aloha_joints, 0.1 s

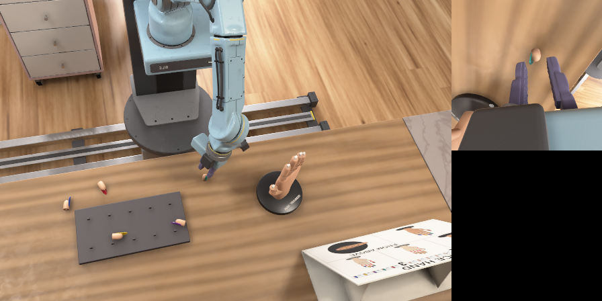R joints -14 45 -13 96 -19 37 63, 631 9 59, 14 -23 -96, -86 -50 -1, 24. Torso joints 499. Base. Camera 1141 -174 1129, -46 20 -87, 23 97 10
[-0.243, 0.792, -0.221, 1.682, -0.328, 0.653, 1.102, 0.34, 0.499, 0.000, 0.000, 0.000]

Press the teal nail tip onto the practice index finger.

[-0.243, 0.795, -0.221, 1.681, -0.327, 0.651, 1.103, 0.34, 0.499, 0.000, 0.000, 0.000]
